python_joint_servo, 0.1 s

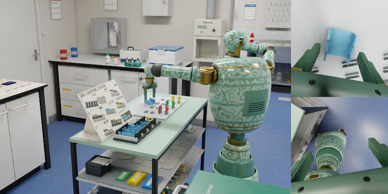R joints 119 51 -90 115 -113 123 -156, 409 -216 237, 0 0 -100, 0 -100 0, 110. L joints 106 56 -111 77 125 -93 64, 538 422 60, 0 0 -100, 30 -95 1, 73. Torso joints 328. Base. Camera -1635 1361 741, 89 -37 -28, -38 -92 0
right.servo_j([2.074, 0.882, -1.564, 2.014, -1.972, 2.153, -2.728])
right.gripper.move(0.110)
left.servo_j([1.842, 0.985, -1.929, 1.342, 2.189, -1.615, 1.118])
left.gripper.move(0.073)
torso.move(0.328)
base.move(0.000, 0.000, 0.000)

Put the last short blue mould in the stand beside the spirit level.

left.servo_j([1.810, 0.980, -1.925, 1.331, 2.169, -1.581, 1.100])
